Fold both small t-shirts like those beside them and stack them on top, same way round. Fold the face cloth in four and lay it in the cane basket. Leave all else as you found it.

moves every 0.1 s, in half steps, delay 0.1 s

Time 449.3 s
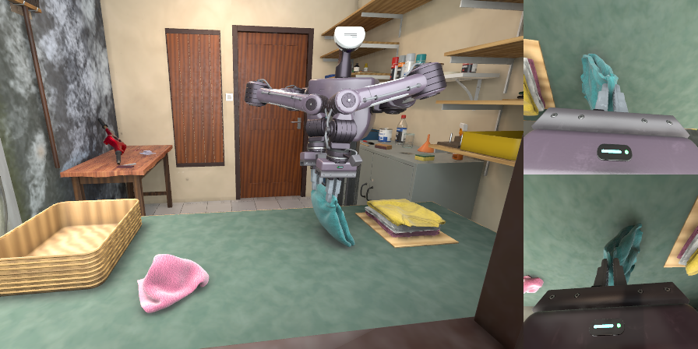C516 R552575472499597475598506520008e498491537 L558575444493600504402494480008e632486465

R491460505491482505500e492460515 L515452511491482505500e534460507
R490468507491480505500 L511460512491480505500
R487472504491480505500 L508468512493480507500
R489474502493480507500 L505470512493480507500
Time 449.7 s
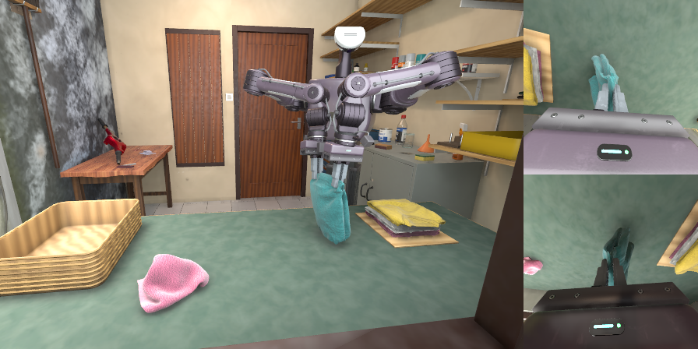C516 R550567473499595469594512533008e496484541 L561565447488599496406488468008e640479466

R489476502493480507500 L504470510493480507500
R489476502491480508500 L504472510493480507500
R486474502491482508500 L502474511494480508500
R487472504492482510500 L499472511492480510500
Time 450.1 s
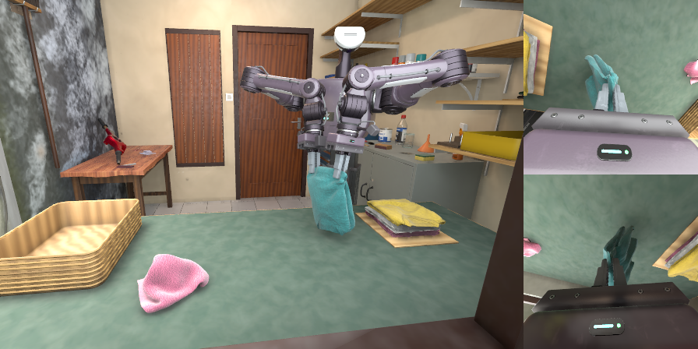C516 R547562473498593463587520546008e493481545 L562559448484598488413481455008e645478467

R487472501492480510500 L498472513492482510500
R486472499494480511500 L498474513492482510500e510480508
R482472501494482511500 L497476511494480511500e508472512
R482472501494482511500 L497474511494480511500
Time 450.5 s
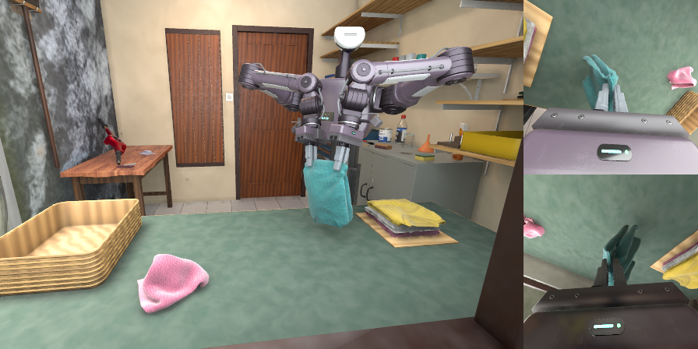C516 R544556472497591458577529557008e491477549 L561553450479596480422471444008e649474469

R480474499494482511500 L497476514494482511500
R479474498494482511500 L492478512494482511500
R479476500494482511500e491486519 L494480511495480513500
R477476499495482513500e491486519 L492480512495482513500
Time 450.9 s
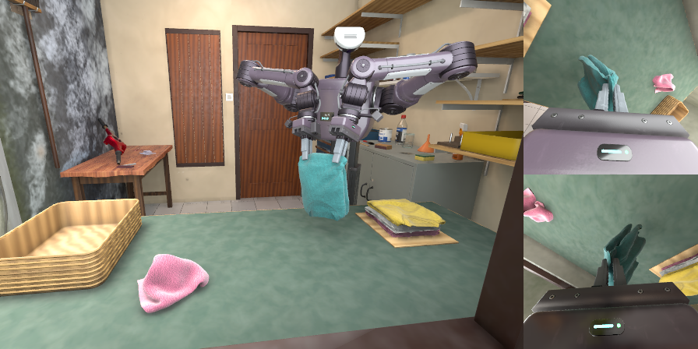C516 R540550472496588453566537565008e489474553 L560549452474593473434463435008e651473470

R477476499495482513500e492488518 L491480514495482513500
R477476499495482513500e488500516 L490482512495482513500
R477478499495484513500 L490486512495484513500
R480484499497486511500 L488490511497488511500
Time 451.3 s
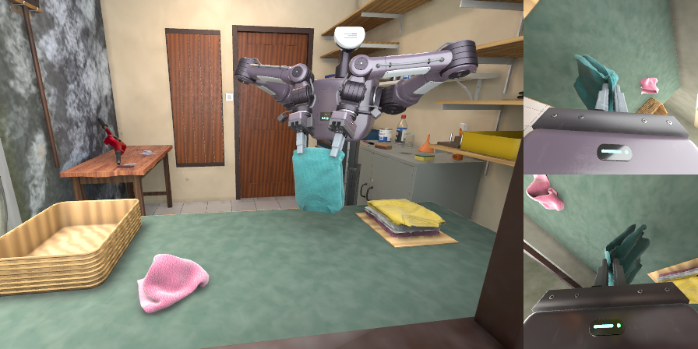C516 R535545471494586450552546572008e486473557 L558545454470589466448454428008e651472470

R485488498497490508500 L491492508497490508500
R490490501497494506500 L495494507497492506500
R496494501
hold
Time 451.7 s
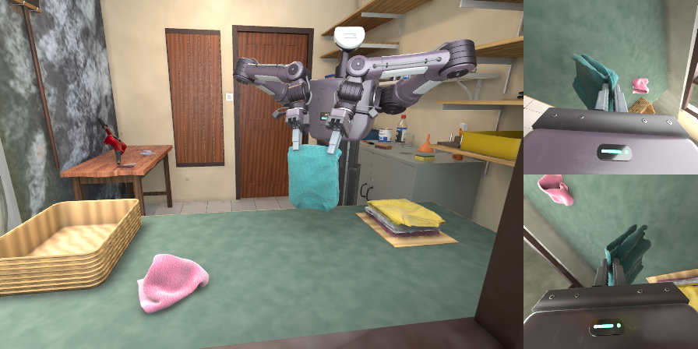C516 R531543470493585447545550574008e486472559 L556544456467586462455450426008e650472470

hold
hold
R500498503
L499498501
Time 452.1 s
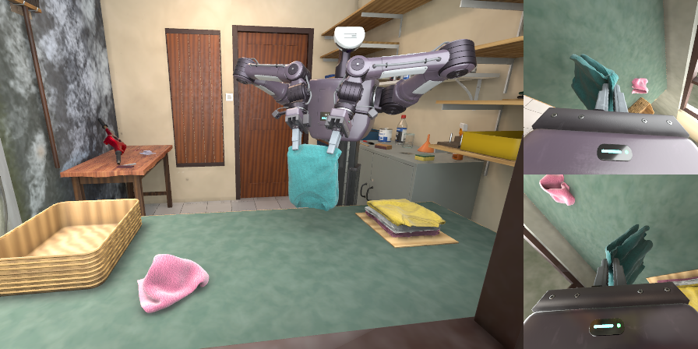C516 R531543470493585447545550574008e486472559 L556544456467586462455450426008e650472470

L496498501
L496498501
R500498503
hold
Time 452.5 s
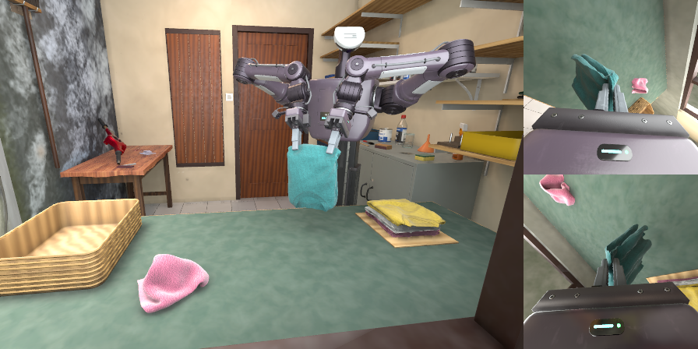C516 R531543470493585447545550574008e486472559 L556544455467586462455450426008e650472470

R501498504500498500500
hold
R500498503
hold
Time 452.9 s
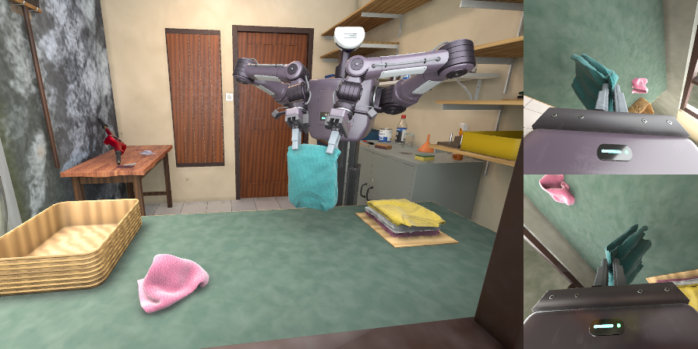C516 R531543471493585447545550574008e485472559 L556544456467586462455450426008e650472470

hold
hold
hold
hold
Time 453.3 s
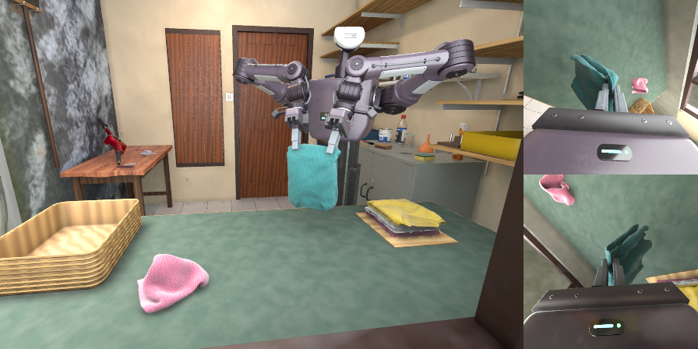C516 R531543470493585447545550574008e485472559 L556544455467586462455450426008e650472470

hold
B500500501
B498500507
B496500517
L503498503 B493501530
B489501542
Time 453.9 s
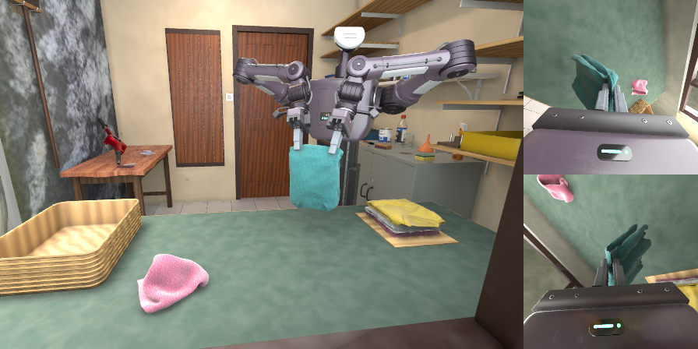C516 R535543469495585447542550576008e487472555 L560544455469586461458450424008e656472474

B486501552
B485500560
B484500567
B482500572
